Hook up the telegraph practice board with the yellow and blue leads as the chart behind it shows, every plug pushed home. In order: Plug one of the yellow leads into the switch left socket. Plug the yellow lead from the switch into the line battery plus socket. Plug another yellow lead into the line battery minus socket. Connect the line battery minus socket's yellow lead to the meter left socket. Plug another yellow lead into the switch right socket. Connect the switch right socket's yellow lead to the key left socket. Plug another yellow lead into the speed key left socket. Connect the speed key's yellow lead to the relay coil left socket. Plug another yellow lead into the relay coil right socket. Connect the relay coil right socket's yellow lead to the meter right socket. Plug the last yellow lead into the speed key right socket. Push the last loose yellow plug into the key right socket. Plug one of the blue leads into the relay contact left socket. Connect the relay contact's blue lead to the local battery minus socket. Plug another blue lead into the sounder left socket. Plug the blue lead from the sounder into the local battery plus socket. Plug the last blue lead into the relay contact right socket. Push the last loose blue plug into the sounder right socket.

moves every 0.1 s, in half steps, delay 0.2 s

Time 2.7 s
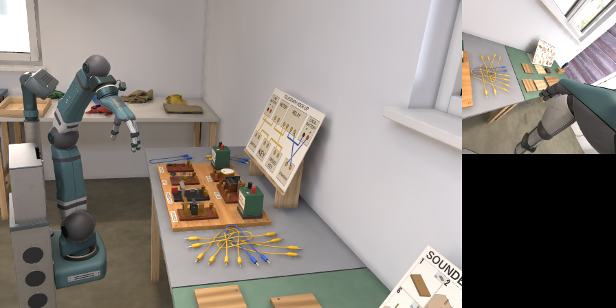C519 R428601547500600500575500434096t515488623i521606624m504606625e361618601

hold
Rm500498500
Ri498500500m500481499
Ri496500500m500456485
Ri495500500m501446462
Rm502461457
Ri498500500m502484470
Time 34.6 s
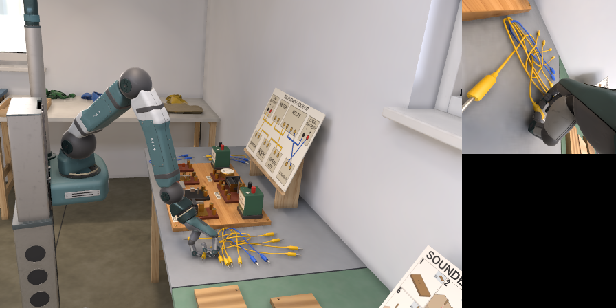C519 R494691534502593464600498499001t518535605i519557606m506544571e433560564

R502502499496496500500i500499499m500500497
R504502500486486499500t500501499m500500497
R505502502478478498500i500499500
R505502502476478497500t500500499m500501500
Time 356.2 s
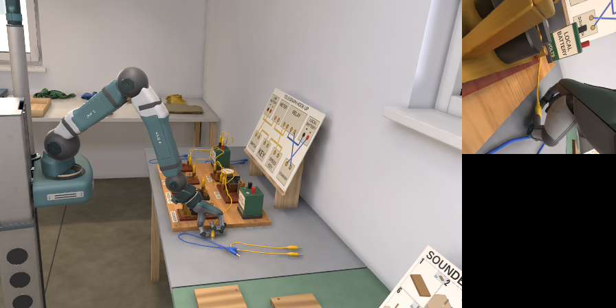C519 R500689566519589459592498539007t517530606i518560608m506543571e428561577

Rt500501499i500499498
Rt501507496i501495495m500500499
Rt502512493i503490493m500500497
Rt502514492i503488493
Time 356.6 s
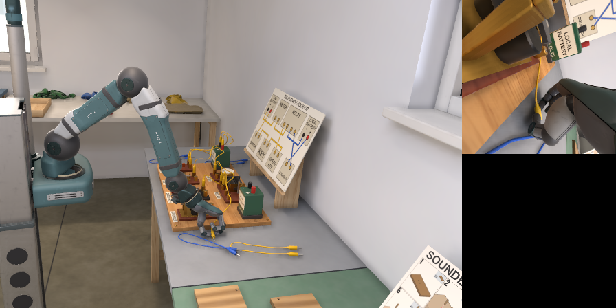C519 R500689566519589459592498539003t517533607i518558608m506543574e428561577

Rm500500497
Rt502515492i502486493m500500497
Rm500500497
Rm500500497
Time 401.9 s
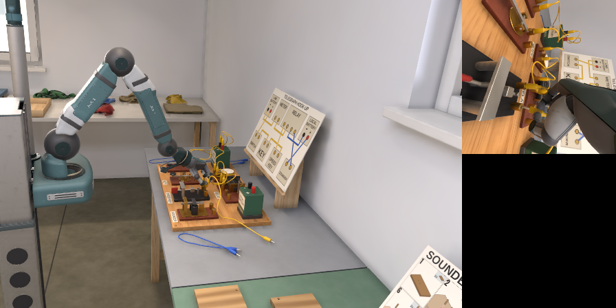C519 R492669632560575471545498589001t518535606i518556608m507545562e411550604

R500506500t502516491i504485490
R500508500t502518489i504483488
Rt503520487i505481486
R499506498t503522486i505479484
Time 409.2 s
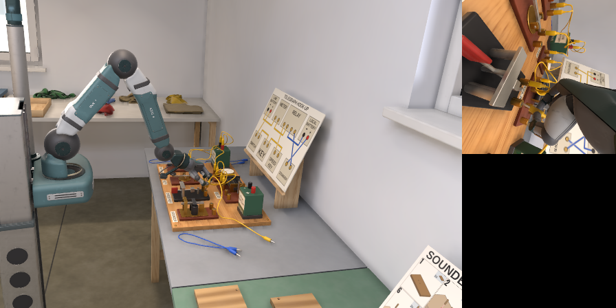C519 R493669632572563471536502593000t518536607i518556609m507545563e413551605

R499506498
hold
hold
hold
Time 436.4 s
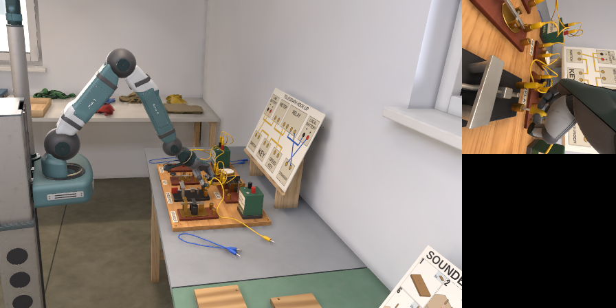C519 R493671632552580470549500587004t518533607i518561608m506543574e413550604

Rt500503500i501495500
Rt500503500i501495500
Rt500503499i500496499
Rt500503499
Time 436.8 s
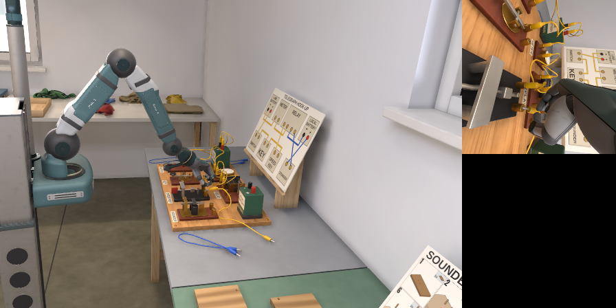C519 R493671632552580470549500587000t518535607i519555608m506543574e413550604

Rt500503500
Rt500504500i500499500
Rt500504500
Rt500502499i500497499
Ri501497498m500500498
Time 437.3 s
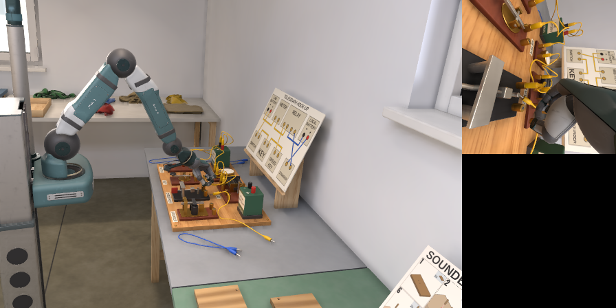C519 R493671632552580470549500587000t517540607i519552608m506543574e413550604

Rm500500497
Rm500500497
hold
Rt500499500i499501500
Rt500493501i498509500m500500502
Rt500489500i498513500
Rm500500502
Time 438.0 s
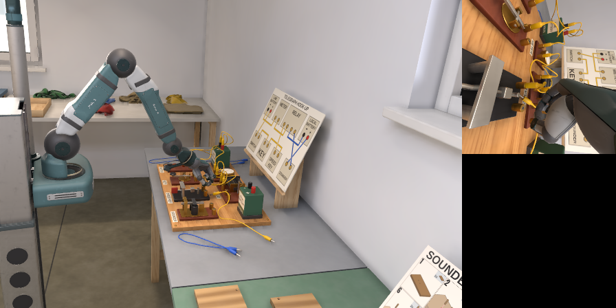C519 R493671632552580470549500587000t517540606i519552608m506543570e413550604

Ri499506500m500500502
hold
hold
hold
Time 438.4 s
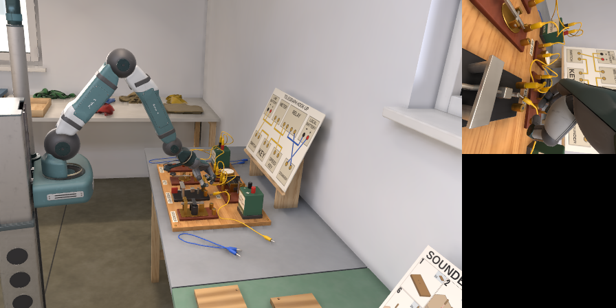C519 R493671632552580470549500587010t517529606i517565608m506543573e413550604

hold
R500498500
R500480500
R504458498
R511436487500504500500
R522424474500506500500
R540426453500512500500
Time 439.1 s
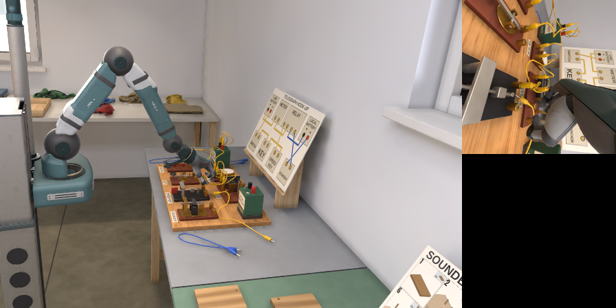C519 R493666632552580470549500587011t517529606i517565608m506543574e410548603

R558436432500518500500
R571452418502520499500
R575468411501520497500
R576486406499520498500
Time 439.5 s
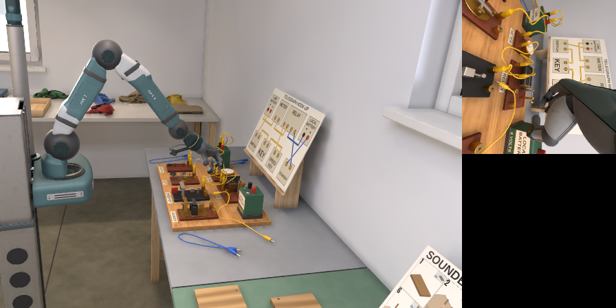C519 R502651622549580466557500582011t517529606i517565608m506543574e403543596

R578502405499520498500
R576522406499520498500
R574536410501518497500
R571548413501516497500
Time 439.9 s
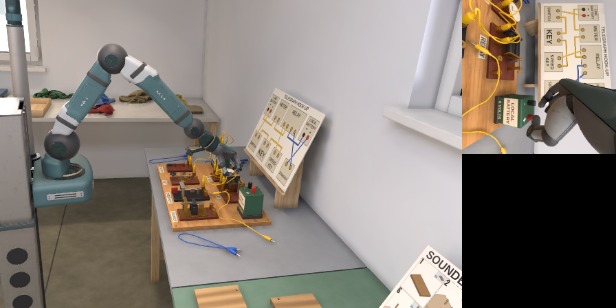C519 R518647603544580459569499573011t517529606i517565608m506543574e410547592

R568556415499514498500
R565566419499514498500
R562572425499512498500
R552570437499510498500
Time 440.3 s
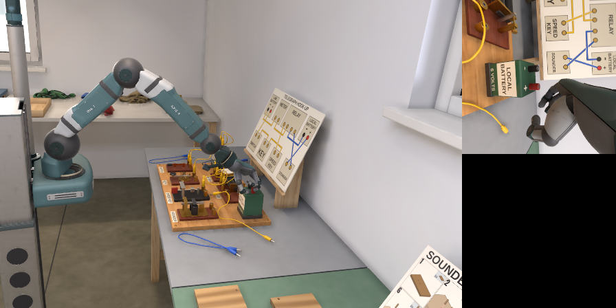C519 R534656584539580454577499563011t517529606i517565608m506543574e424557586

R541562450499508498500
R528548464
R519532476499504498500
R511520487
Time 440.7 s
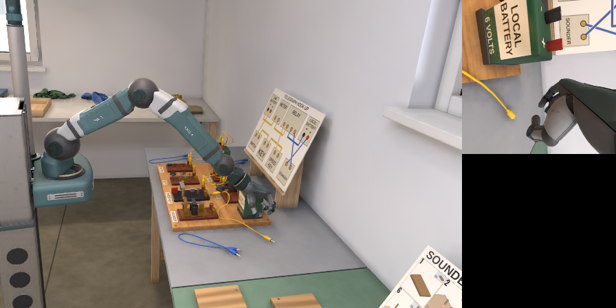C519 R545671570535580451582499557011t517529606i517565608m506543574e436571581

R506512494
R503506496
hold
R500500500
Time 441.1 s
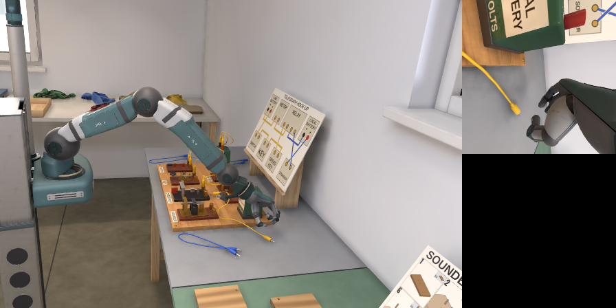C519 R548676566535579450583498556011t517529606i517565608m506543574e440577579

hold
hold
R500518500t500499500
R500538500
R500550500
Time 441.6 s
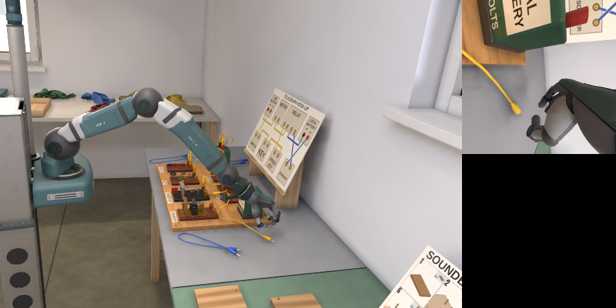C519 R549676566535579450583498556011t517529606i517565608m506543574e440577579

R500552500
R498540501
R500524500
R500512500
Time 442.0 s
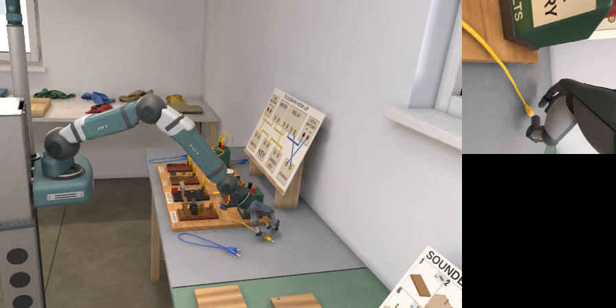C519 R549686566535579450583498556011t517528606i517565608m506543574e443583579

R500508500
R498506501
hold
R500502500i500501500
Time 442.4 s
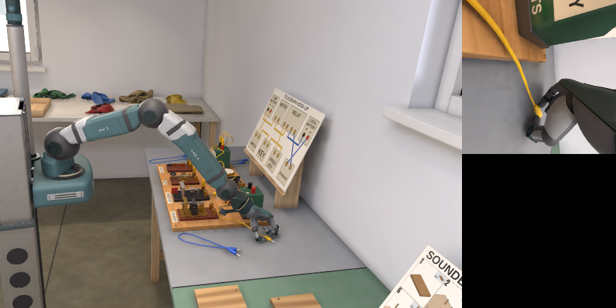C519 R549690566535579450583498556011t517528606i517565608m506543574e444586579

hold
Rt501505500i501495500
R500500500
hold
R500500500i500495500
Ri500495500
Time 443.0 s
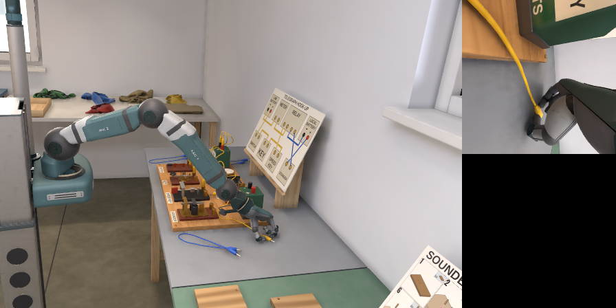C519 R548690566535579450583498556007t517531606i518562608m506543574e444586579

Rt500502500i500495500
Rt500498500i500499500
Rt500504498i501495497m500500499
Rt501510494i502490493m500500497
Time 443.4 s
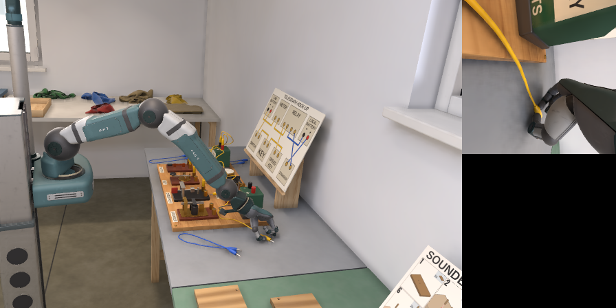C519 R548690566535579450583498556003t518533606i518558608m506543574e444586579

Rt502514493i503487492m500500497
Rt501510495i502490494m500500497
Rt501508497i502492496m500500497
Rt500506497i501493497m500500497
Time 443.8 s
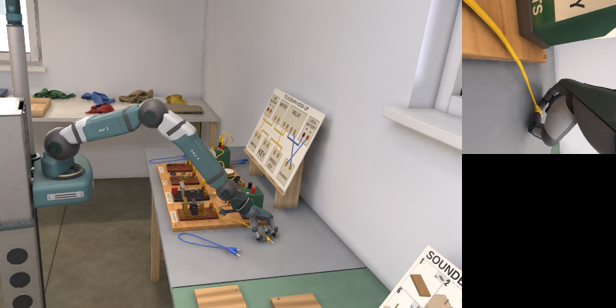C519 R548690566535579450583498556001t518534605i518557607m506543571e444586579

Rm500500497
Rt500507497m500500497
R500498500i502492496m500500497
R500492500t501508496i502491495m500500497
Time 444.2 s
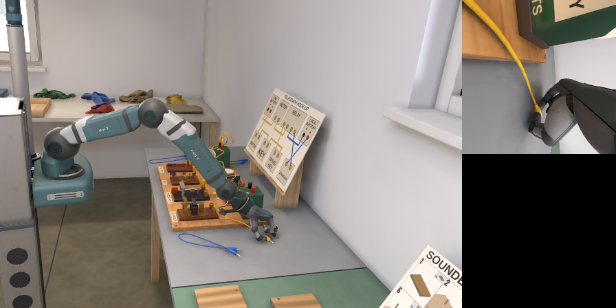C519 R548690566535579450583498556001t518534606i518557608m506543567e444586579

R499484498t501509496m500501498
R499476498i501491495
R500468500m500501499
R500462500m500501499
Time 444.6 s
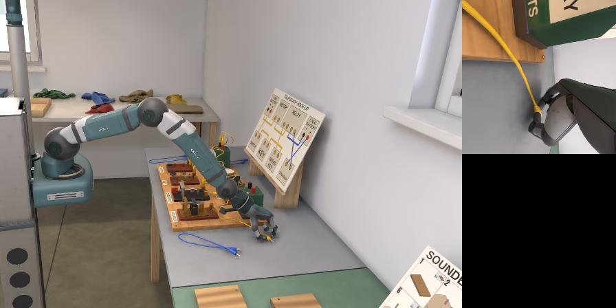C519 R548688566535579450583498556001t518534606i519557608m506544564e443584579

R500464500
R500470500
R502482499
hold
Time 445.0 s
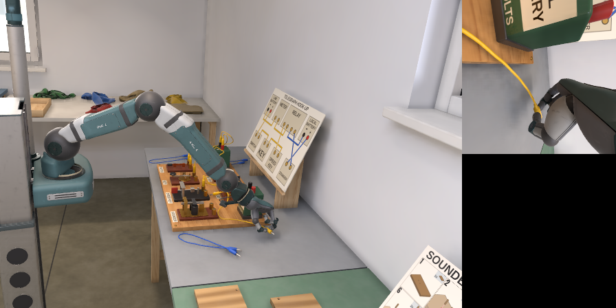C519 R548681566535579450583498556002t518534606i518557608m506545563e441580579

hold
hold
R498496496504504500500
R497490495507506501500
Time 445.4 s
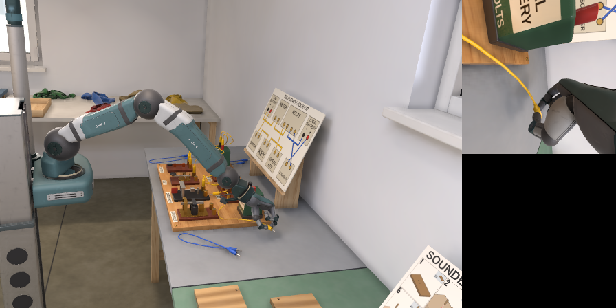C519 R548678566535579450583498556002t518534606i518557608m506545563e440578579

R497484490510510501500
R497478486513512502500
R495472482514516501500
R494470481519518501500
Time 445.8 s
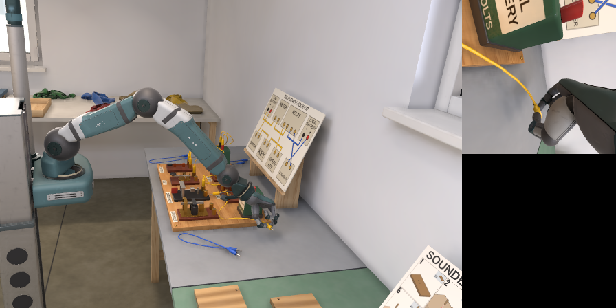C519 R548676564532582453586496550002t518534606i518557608m506545563e440577578

R493466479522522502500
R493460474524526503500
R490456469527530504500
R488450466529534503500
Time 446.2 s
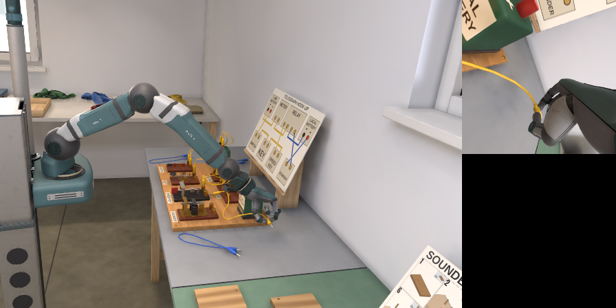C519 R546669560524589461593491535002t518534606i518557608m506545563e437573577

R489444463532536501500
R488440461532540501500
R487436459534540500500
R485434460532540501500
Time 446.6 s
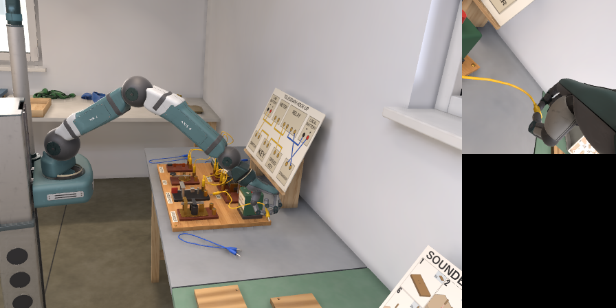C519 R543658554515596478599487507002t518534606i518557608m506545563e433568573

R485428460532540501500
R485422460531540499500
R487416464528538496500
R486410466527536495500
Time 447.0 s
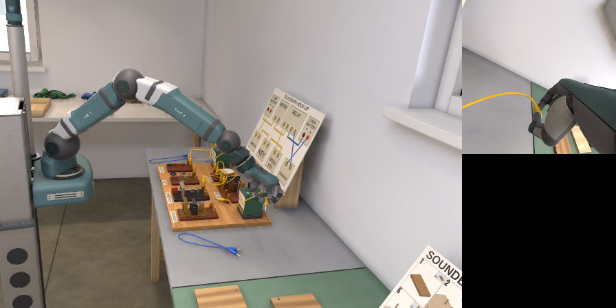C519 R540643546511599499596489473002t518534606i518557608m506545563e427562570

R485404469524534494500
R486398471521530493500
R488390477519528494500
R489390483518524495500
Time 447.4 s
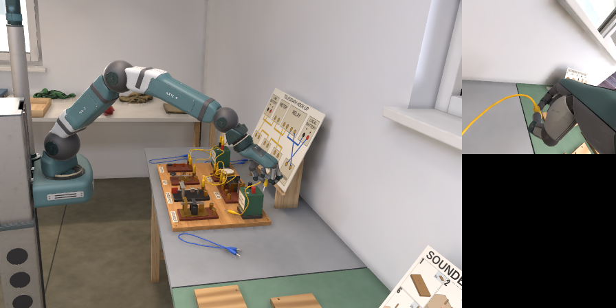C519 R537623540518597515585493447002t518534606i518557608m506545563e420556569

R490404494515518494500
R492426502511514494500
R493460504508510493500
R492488502508510493500
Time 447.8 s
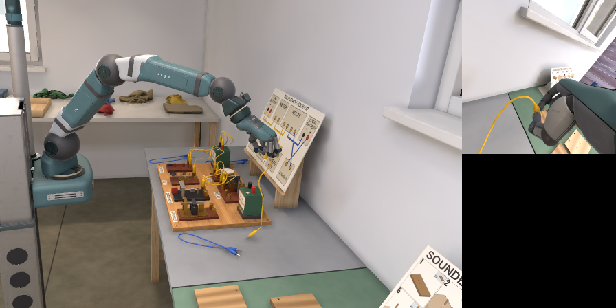C519 R535600537525594524574497433002t518534606i518557608m506545563e415551569

R488498511508510493500
R486496521507508492500
R490496519504504495500
hold
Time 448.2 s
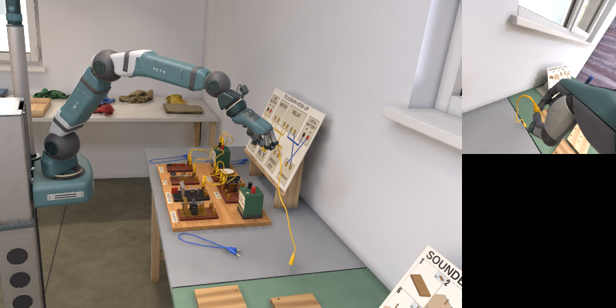C519 R534597539532591527569498428002t518534606i518557608m506545563e411548571

hold
R500502500500500500500
hold
hold
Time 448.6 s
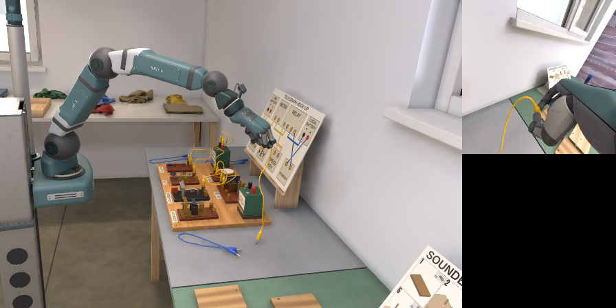C519 R533596541534590528568498427002t518534606i518557608m506545563e409547572

R490514528504500495500
R480532554507500492500
R474558564508500489500
R472584561509502488500
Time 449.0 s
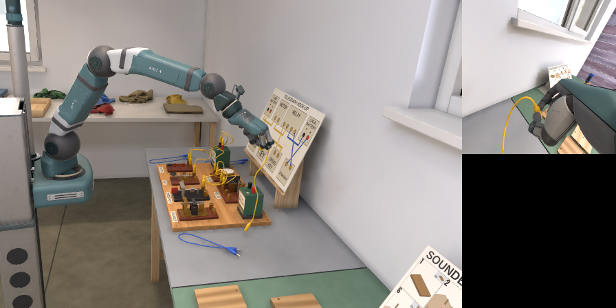C519 R531599545536588530568497427002t518534606i518557608m506545563e407546573

R467594568511502487500
R460588581513500486500i502490494
R453578594514500483500t501512495i503488493
R452570599515498482500t501513493i503486491
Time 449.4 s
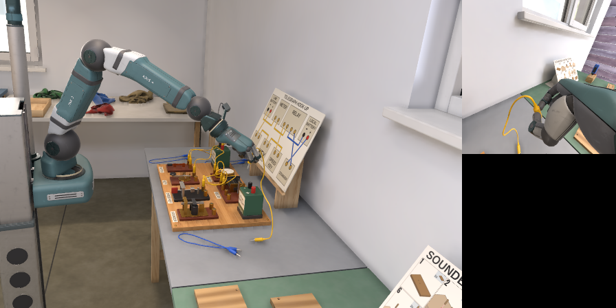C519 R525616560544582536567496426002t518534606i518557608m506545563e401542577

R450562605516494484500t501515492i502485490
R448556610516490487500t502516490i501483488
R448552613515488490500t503518489i503481487
R449550615513484491500
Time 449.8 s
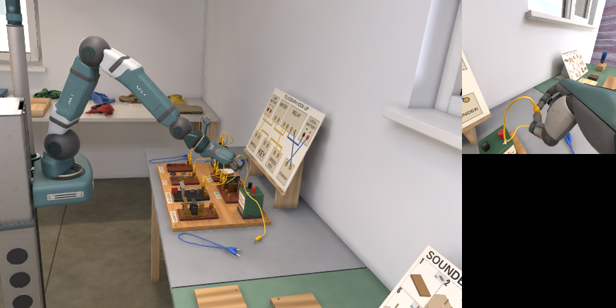C519 R514631582553571546568496427002t517535606i519557608m506545563e397540582

R449552615511482492500
R449554612511482494500
R457556601509482495500
R465558585507484496500
